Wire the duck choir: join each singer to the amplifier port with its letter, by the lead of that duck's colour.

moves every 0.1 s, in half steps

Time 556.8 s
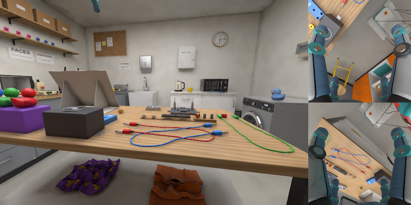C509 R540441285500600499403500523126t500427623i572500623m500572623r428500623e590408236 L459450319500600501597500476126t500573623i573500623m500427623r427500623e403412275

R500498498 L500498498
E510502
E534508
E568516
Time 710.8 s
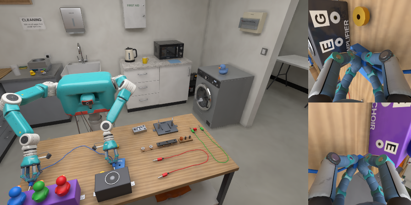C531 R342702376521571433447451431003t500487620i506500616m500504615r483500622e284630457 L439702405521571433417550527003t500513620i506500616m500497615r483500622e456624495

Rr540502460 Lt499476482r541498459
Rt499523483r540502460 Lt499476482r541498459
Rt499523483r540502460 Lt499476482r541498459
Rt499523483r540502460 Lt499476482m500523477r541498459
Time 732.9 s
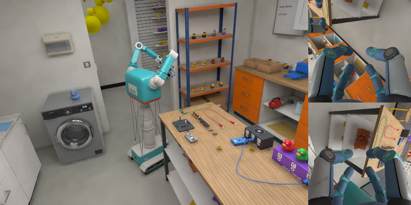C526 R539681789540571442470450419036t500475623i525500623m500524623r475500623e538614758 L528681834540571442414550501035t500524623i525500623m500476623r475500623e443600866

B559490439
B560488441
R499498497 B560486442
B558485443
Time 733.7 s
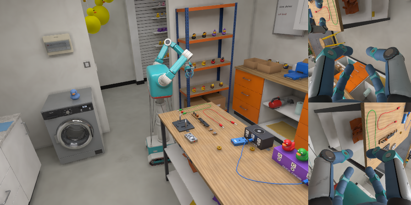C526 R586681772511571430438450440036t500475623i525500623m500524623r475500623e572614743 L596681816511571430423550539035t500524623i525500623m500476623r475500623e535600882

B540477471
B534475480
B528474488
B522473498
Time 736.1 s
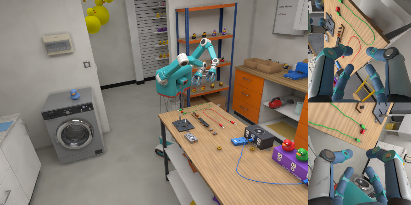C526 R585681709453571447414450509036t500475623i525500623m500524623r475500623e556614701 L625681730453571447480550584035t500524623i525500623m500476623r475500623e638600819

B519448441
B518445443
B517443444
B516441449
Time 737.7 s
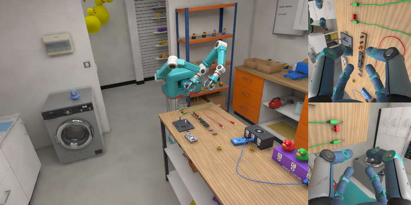C526 R563681681435571473427450546036t500475623i525500623m500524623r475500623e531614686 L609681682434570472519551584035t500524623i525500623m500476623r475500623e659600752

hold
hold
hold
hold
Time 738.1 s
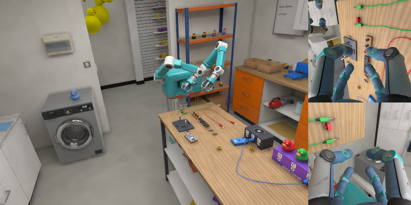C526 R556681679433571478430450551036t500475623i525500623m500524623r475500623e525614688 L602682676433571478525550583035t500524623i525500623m500476623r475500623e658600743

hold
hold
hold
R480510490t500498500i502500500m500503500r498500500 L471514485t500502500i501500500m500498500r499500500 B500500500
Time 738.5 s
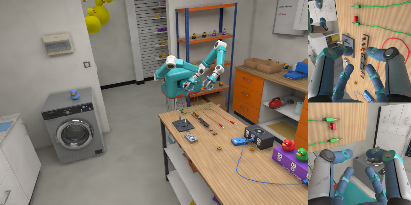C526 R558681681434571475428450548036t500475623i525500623m500524623r475500623e528614687 L604681680434570475522551583035t500524623i525500623m500476623r475500623e657600750

R464522487 L448532478i502500500r498500500
R458526492 L438542484t500502500
R444528489500502500500e463502479 L420548474500502500500
R428532486500506500500e455500479 L402550470500504500500
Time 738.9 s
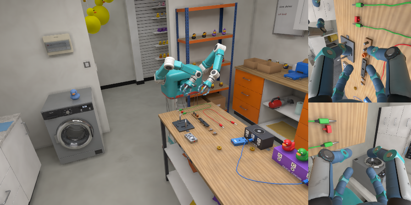C526 R550688677434571474427450547040t500473623i526500623m500527623r473500623e523614682 L591691676434571474520550584039t500527623i527500623m500474623r473500623e653605741

R429534484e453504476 L407552469500504500500
R437534485500504500500e453508476 L417556471
R438534487e455510479 L420562474500502500500
R440530488e458510482 L427568477500502500500
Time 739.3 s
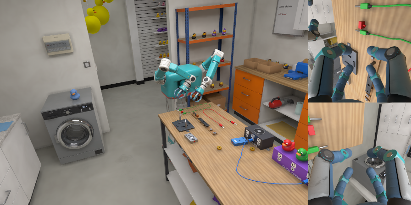C526 R536695674434571476429450549040t500473623i527500623m500527623r473500623e513616677 L572705670434571476522550584039t500527623i527500623m500474623r473500623e643616725

R447526488500502500500e461510483 L439570481500502500500
R459520491500504500500e469508486 L456560486500502500500
R468514494e478506490 L471544491
R482508497 L484522496
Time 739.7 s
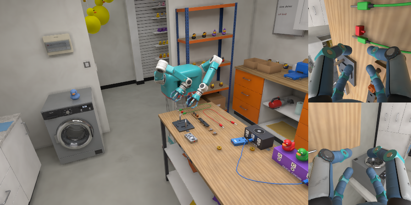C526 R527700672433571477429450550040t500473623i527500623m500527623r473500623e506617674 L564717667434571477523549584039t500527623i527500623m500474623r473500623e637628716

hold
hold
R501496503
L497500501
L483512500500502500500
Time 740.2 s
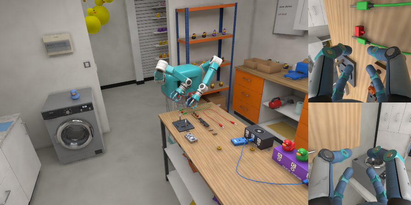C526 R527700672433571477429450550040t500473623i527500623m500527623r473500623e506618674 L563717666434571476523549584039t500527623i527500623m500474623r473500623e637629715

L465528497498504499500
L457536495497504501500
L460536493
L470530495500502500500
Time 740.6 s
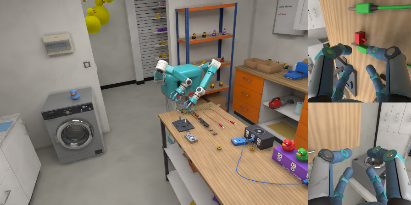C526 R527700672433571477429450550040t500473623i527500623m500527623r473500623e506618674 L555725665433570477525550583039t500527623i527500623m500474623r473500623e632637711

L478522496
L482518496
L486518497
L492510499
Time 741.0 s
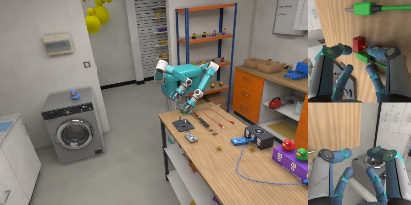C526 R527700672433571477429450550040t500473623i527500623m500527623r473500623e506618674 L551730664433571478526550583039t500526623i527500623m500474623r473500623e628642709

hold
hold
Lt500493501i492500500m500509500r508500500
Lt500489501i488500500m500513500r512500500
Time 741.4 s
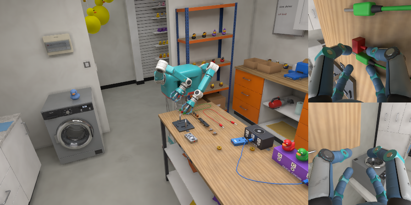C526 R527700672433571477429450550040t500473623i527500623m500527623r473500623e506618674 L551730664433571478526550583035t500524623i526500623m500475624r474500623e628642709

Lt500489500i488500500r512500500
Lt500493497i489500496m500511495r510500496
Lt500483489i475500484m500525484r525500484
Lt500474480i465500470m500534470r537500468
